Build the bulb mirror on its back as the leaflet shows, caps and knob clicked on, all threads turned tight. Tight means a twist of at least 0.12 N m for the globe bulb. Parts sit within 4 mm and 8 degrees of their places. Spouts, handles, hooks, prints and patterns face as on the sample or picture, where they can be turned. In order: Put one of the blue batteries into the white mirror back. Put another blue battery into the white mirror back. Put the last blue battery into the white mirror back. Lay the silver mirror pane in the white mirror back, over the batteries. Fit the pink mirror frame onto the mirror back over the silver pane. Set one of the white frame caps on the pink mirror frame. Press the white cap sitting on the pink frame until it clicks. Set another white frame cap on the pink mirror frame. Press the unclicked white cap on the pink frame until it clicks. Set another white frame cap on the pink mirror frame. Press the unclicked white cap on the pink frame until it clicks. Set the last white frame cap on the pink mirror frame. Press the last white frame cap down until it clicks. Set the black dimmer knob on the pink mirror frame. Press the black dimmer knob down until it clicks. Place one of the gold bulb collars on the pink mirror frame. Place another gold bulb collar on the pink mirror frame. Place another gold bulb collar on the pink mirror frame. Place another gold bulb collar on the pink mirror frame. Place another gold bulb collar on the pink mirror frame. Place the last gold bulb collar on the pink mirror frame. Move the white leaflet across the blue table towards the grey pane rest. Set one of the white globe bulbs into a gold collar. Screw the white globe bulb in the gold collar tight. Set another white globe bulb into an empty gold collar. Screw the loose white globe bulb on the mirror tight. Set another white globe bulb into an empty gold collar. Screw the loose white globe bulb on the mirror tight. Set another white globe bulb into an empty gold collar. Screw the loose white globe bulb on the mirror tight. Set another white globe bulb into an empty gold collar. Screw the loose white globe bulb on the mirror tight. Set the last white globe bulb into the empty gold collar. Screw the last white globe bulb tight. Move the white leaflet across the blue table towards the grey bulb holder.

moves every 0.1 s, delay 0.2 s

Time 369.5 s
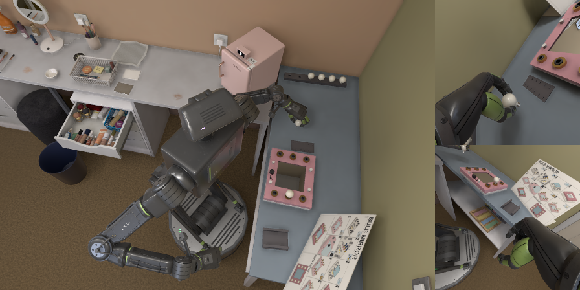C560 R496830310499597526598496519027t515518624i515575626m506543574r490540566l479539559e401786308 L605828468529596507420520556029t515475624i523433625m506430625r490457556l478458551e502807480

L490503451499525498500
L490503454500523498500
L491503458499520498500
L493504462499516498500
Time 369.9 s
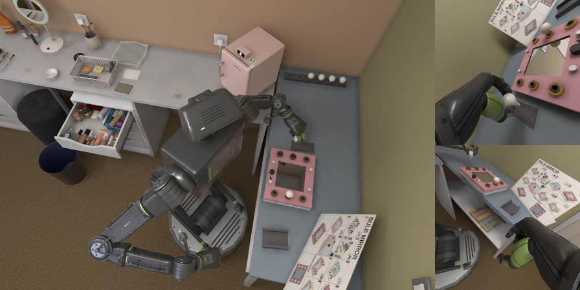C560 R496830310499597526598496519027t515518624i515575626m506543574r490540566l479539559e401786308 L601830446532595495447522582029t515475624i523433625m506430625r490457556l478458551e504806482

L495506471499511499500
L497509485499506500500t500494499i500502500m500505498
L499509494
hold
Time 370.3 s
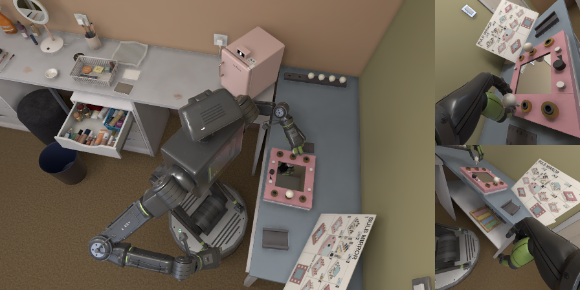C560 R496830310499597526598496519027t515518624i515575626m506543574r490540566l479539559e401786308 L598832431533594488466524591029t515475624i523433625m506430625r490457556l478458551e508808483

L502501500500500500500
hold
L501500500
hold
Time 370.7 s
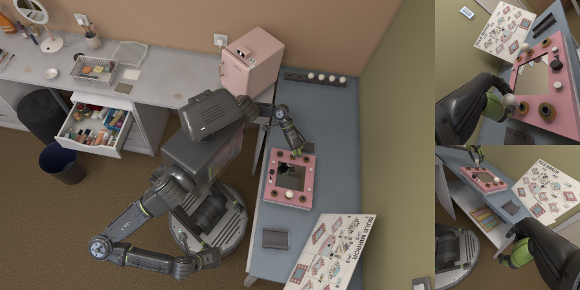C560 R496830310499597526598496519027t515518624i515575626m506543574r490540566l479539559e401786308 L598834430533594487467524591029t515476624i523433625m506430625r490457556l478458551e508808482

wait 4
L502501500
L502501501
hold
L501500500
hold
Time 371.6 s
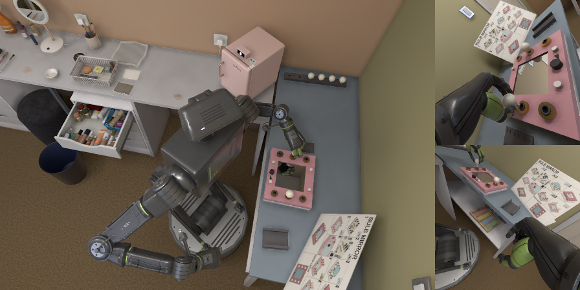C560 R496830310499597526598496519027t515518624i515575626m506543574r490540566l479539559e401786308 L598834431533594487467524591029t515476624i523433625m506430625r490457556l478458551e508808482

hold
L500500502496500500500
L500501504493500500500
L500503503495500500500
L501505500
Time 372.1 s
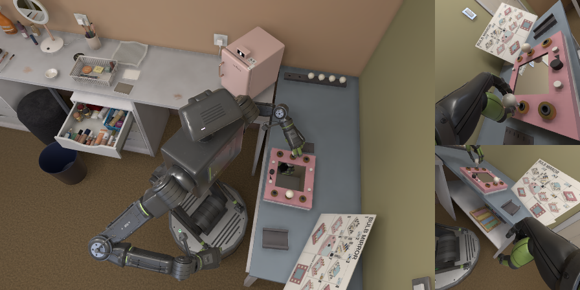C560 R496830310499597526598496519027t515518624i515575626m506543574r490540566l479539559e401786308 L598834431533593484467528590029t515476624i523433625m506430625r490457556l478458551e507808482

L501507499e499504495
L501508499500500501500e499504495
hold
L501502500
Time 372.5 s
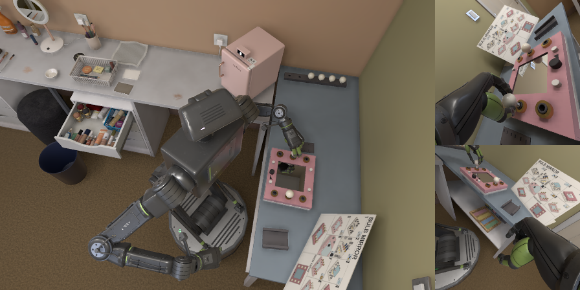C560 R496830310499597526598496519027t515518624i515575626m506543574r490540566l479539559e401786308 L598837432533593481467530589029t515476624i523433625m506430625r490457556l478458551e506809481

hold
L501500500
L501500500500501500500t500491498i500502499
L502500500500506500500
L502501501500512500500t499490498i500503499m500506498
L502501502500520500500
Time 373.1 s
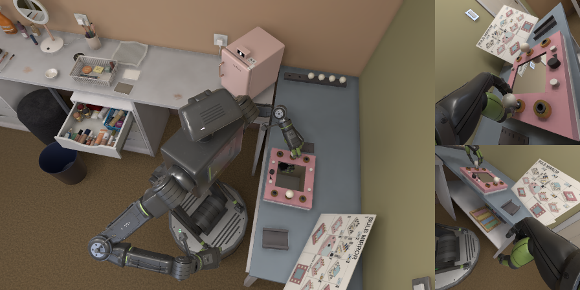C560 R496830310499597526598496519027t515518624i515575626m506543574r490540566l479539559e401786308 L598838431532593480468530590029t515476624i524433625m506431625r490457556l478458551e506809480

L503501502500525501500t499490498
L503501502500528501500t500489498i499504499m500507498
L503501502500528500500
L503502502500528500500
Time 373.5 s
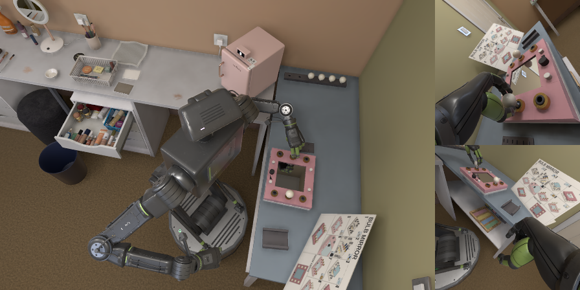C560 R496830310499597526598496519027t515518624i515575626m506543574r490540566l479539559e401786308 L598838432526593472493530595029t515475624i524433625m506430625r490457556l478458551e516806487

L503502501501529501500
L503502501501529501500
L503502501501527501500
L503502501501522501500
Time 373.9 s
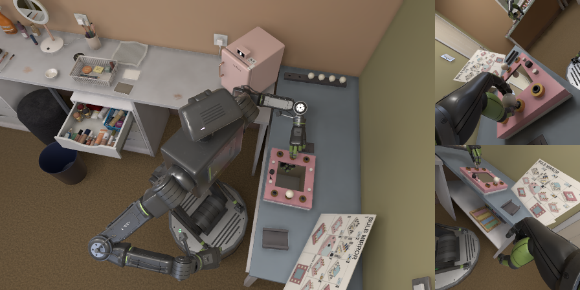C560 R496830310499597526598496519027t515518624i515575626m506543574r490540566l479539559e401786308 L598837432512592464533531589028t515475624i523433625m507430625r490457556l478458551e534803492

L502502501500515501500
L501502500500507500500
hold
hold
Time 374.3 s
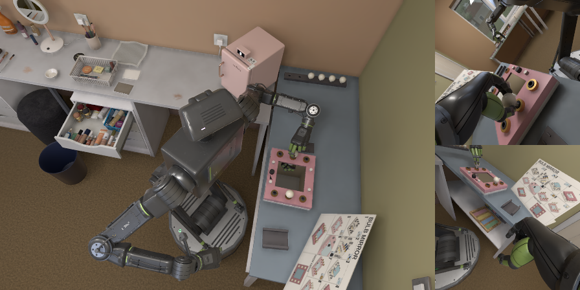C560 R496830310499597526598496519027t515518624i515575626m506543574r490540566l479539559e401786308 L599837433500592462560531574028t515474624i524433625m507430625r490457556l478458551e548799492

L501500499t500495499i500502500m500504499
L501499498502499500500t501500500i500500501m500501500
L501498497503498499500t500502500i500498500m500498500
L501497496504497499500t499504500i500496500m500496500
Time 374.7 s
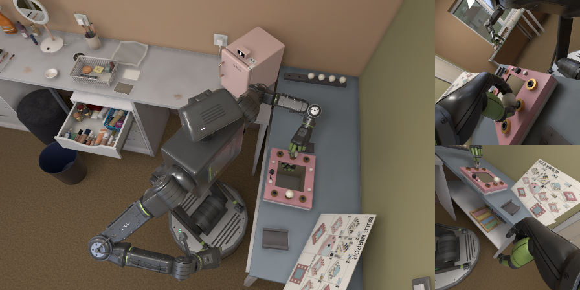C560 R496830310499597526598496519027t515518624i515575626m506543574r490540566l479539559e401786308 L599837433499592461561531573029t515475624i524432625m507430625r490457556l478458551e549799492

L501497496508494498500t499509500i500491500m500491500r500501502l500501501
L500498496513491496500t499509500i500491500m500494500r500503503l501503503
L499499495519487495500t500506500i500494500r500502506l500501504
L498499494524484495500t501502500r500501504l500501503
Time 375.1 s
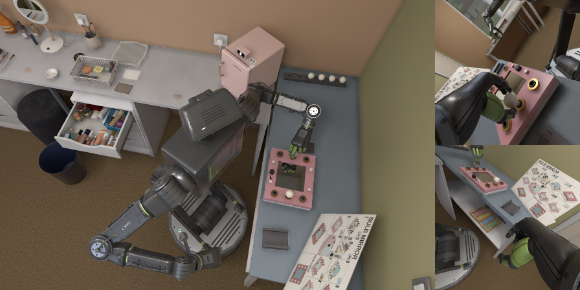C560 R497830310499597526598496519027t515518624i515575626m506543574r490540566l479539559e401786308 L599837432504596471556522580043t515482624i524426625m507423625r490458557l478459551e548798493

L499499493528482496500t501500500l500499504
L500499492528480497500t500499500r500500502l501501504
L502500493524479499500l501501504
L503500495519477501500r500500502
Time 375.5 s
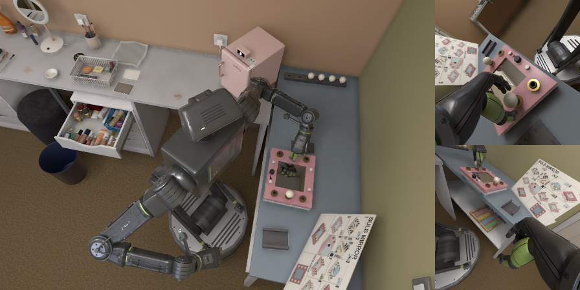C560 R496830310499597526598496519027t515518624i515575626m506543574r490540566l479539559e401786308 L599837431512599511536486592049t515486624i524422625m507422625r490460562l478460556e550793496

L503500498511472501500r500500502
L503499499503467500500r500500502
L502499500500461500500r500500502
L503499501500456500500
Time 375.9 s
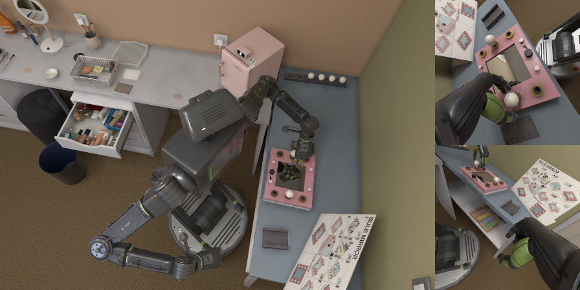C560 R497830310498597526598496519027t515518624i515575626m506543574r490540566l479539559e401786308 L600837430500593536500464593048t515485624i524422625m507422625r490460564l479461559e559788495

L504499501500453500500
L504500501499453500500
L503500502500452500500e483523488
L502499503500452500500
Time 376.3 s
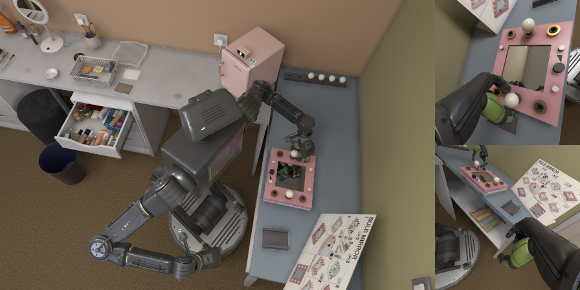C560 R496830310499597526598496519027t515518624i515575626m506543574r490540566l479539559e401786308 L600837431478593528442464573048t515485624i524422625m507422625r490460566l479461560e553795493

L502499502500453500500
L501499503500455500500
L501499502500465500500
L501500501501477500500e501504495
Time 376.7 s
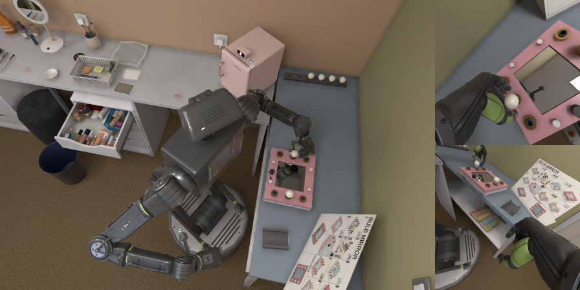C560 R496830310499597526598496519027t515518624i515575626m506543574r490540566l479539559e401786308 L600837431465593506408464518048t515485624i524422625m507422625r490460566l479461560e546805487

L501500500501489500500
hold
hold
Lt500494500i500506500m500506500
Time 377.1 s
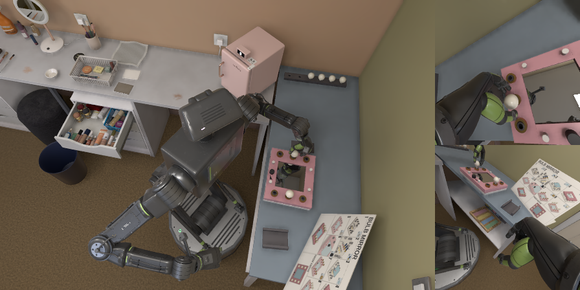C560 R496830310499597526598496519027t515518624i515575626m506543574r490540566l479539559e401786308 L600837431464593496407464490048t515485624i524422625m507422625r490460566l479461560e546808484

L500500499500502500500t500488500i500512500m500512500
L500501499500505500500t500488500i500512500m500512500
L500501499500508500500t500499500i499500500m499500500
L501501499500515500500t501494498i499498499m499498499r500500499l500500499
L501501498500525501500t501487496i499502498m500502498r500500497l500500497
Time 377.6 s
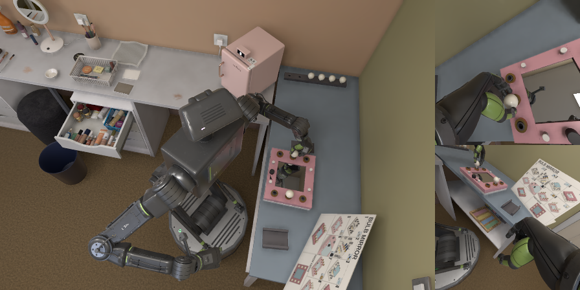C560 R496830310499597526598496519027t515518624i515575626m506543574r490540566l479539559e401786308 L600837431464593497407464493031t515478625i524432625m507431625r490460566l479461560e546808484

L500501497500540501500t501483496i500506499m500506498l501500497
L500501497500552500500i500505499r500500497
L499500496500557500500t500483496i500507499m500507498r500500497l501499497
L499500497499558500500t500483496
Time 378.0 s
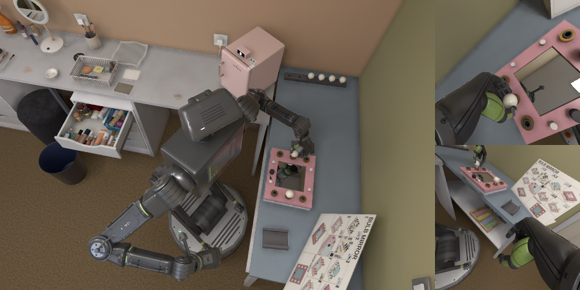C560 R496830310499597526598496519027t515518624i515575626m506543574r490540566l479539559e401786308 L600837431465593511411463528030t517476624i523432624m506431624r490460563l479461557e548802489

L498501497499559500500r500500497l500500498
L497501498499559500500r500500497l500500498e521477506
L496501499500559500500t499482496l500500498
L496501500500558500500r500499498l500499498
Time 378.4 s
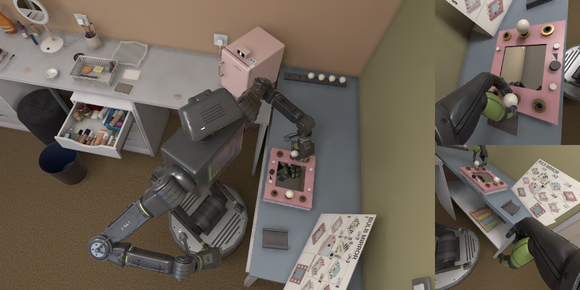C560 R496830310499597526598496519027t515518624i515575626m506543574r490540566l479539559e401786308 L599837430486593533463464586029t518476624i524433625m506432624r490460560l479460554e555791495

L497501501499558501500e522479498
L497501503499559501500
L497501503500559501500r499499499l500499499
L498501504500558501500
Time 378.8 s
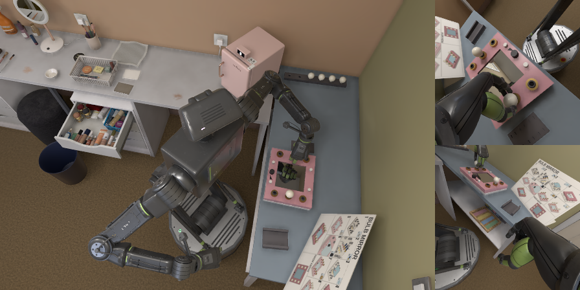C560 R496830310499597526598496519027t515518624i515575626m506543574r490540566l479539559e401786308 L599837430517593532542464583029t517476624i524433625m506432624r491459557l479460552e565781496

L499501505500559501500
L499501505500559501500r500499499e514487494
L500501505500558501500e510493494
L501501505500559501500e508493496
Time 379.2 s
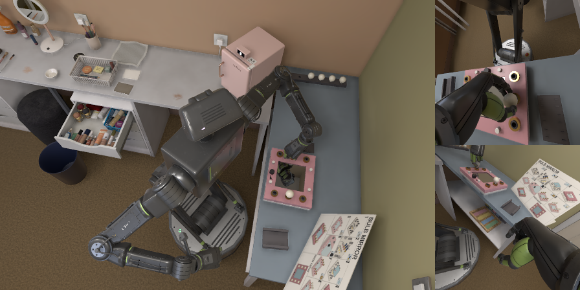C560 R496830310499597526598496519027t515518624i515575626m506543574r490540566l479539559e401786308 L598837431534593512588464531028t517475624i524432625m507431624r490458557l478459551e574771494

L502501505500560501500e506493497
L503501504501556501500
L502501503501542500500
L501501502500526500500
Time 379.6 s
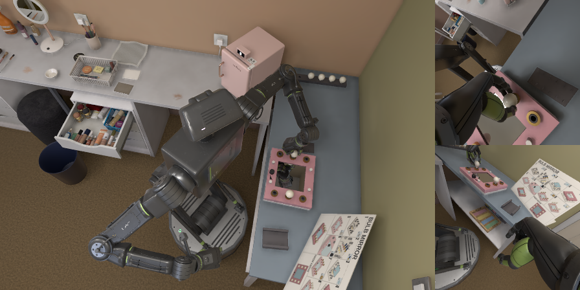C560 R497830310499597526598496519027t515518624i515575626m506543574r490540566l479539559e401786308 L599837432529593478574464444029t517475624i524433625m506431624r490458556l478459551e578767492

L500501502500512501500
L499500501501504501500
L499501501
L499501501
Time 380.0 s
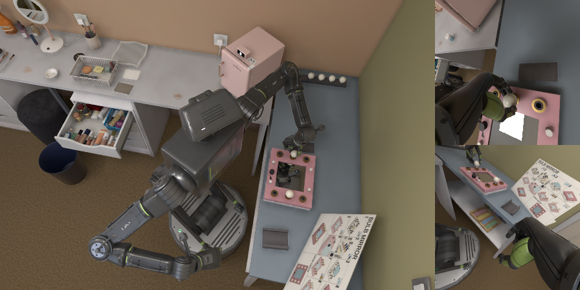C560 R496830310499597526598496519027t515518624i515575626m506543574r490540566l479539559e401786308 L599838432517593468543463418029t517476624i524433625m506431624r490458556l478459551e579763492

L500499500500500500500
hold
hold
hold
L499500500500499500500t500485496m500506498r500499500
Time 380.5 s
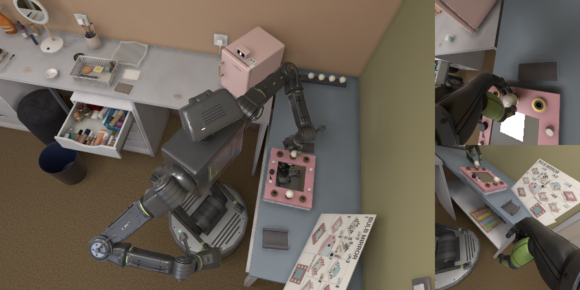C560 R497830310499597526598496519027t515518624i515575626m506543574r490540566l479539559e401786308 L599837432517593468543464417029t516475624i524432625m507431624r490458556l478459551e579764492

L499501500501497500500t500494499i499503500m500503500
L499501500501490500500t500501500i500499500m500499500r500501500
L498500499500480500500t500502500i500497500m500497500r500501500
L497500497500466500500t500504500i500495500m500495500
L498500496500453500500t500505500i500494500m500495500r500500503l500500502
